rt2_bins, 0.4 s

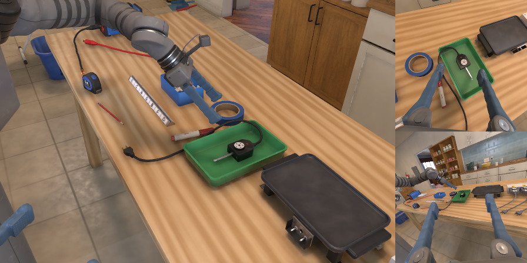R 325 -229 268, 55 83 -7, 83 -55 -9, 124. L 539 293 157, 63 -1 -78, -3 -100 -1, 89. Camera 530 -527 688, -3 80 -60, 100 4 0

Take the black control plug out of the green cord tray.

0 128 128 128 128 128 128 0 146 124 113 128 132 170 80
